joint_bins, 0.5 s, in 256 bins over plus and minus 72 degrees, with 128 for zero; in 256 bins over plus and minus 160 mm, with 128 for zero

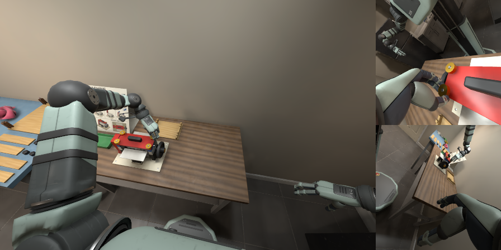R joints 117 105 82 117 84 -30 -136, 300 -394 188, -1 0 -100, 42 91 0, 79, tips 13 -7 104, 20 85 106, 5 85 105, -9 34 55. L joints 120 22 -7 74 -50 -66 -100, 481 263 152, 0 -1 -100, 51 86 -1, 18, tips 13 -25 104, 21 -56 106, 5 -53 104, -8 -34 54. Torso joints 814. Base. Camera 132 11 685, 65 12 -75, 18 -98 0

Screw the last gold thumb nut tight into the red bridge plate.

128 128 128 128 128 128 128 251 128 128 128 128 128 128 128 128 128 128 128 128 124 126 130 121 124 118 122 5 128 126 127 128 130 127 128 130 127 128 128 126 128 128 128 128
